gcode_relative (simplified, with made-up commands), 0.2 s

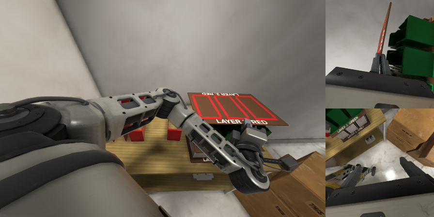R 267 -362 405, 36 14 -92, 36 -93 0, 110. L 498 -34 320, 99 13 -8, -8 -3 -100, 5. Base. Head 38 43. Camera 106 51 635, 58 45 -68, 62 -79 0

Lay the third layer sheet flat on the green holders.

T2 G91 G1 X4.8 Y-22.6 Z-21.1 A0.8 B-3.5 C1.1 S0.0
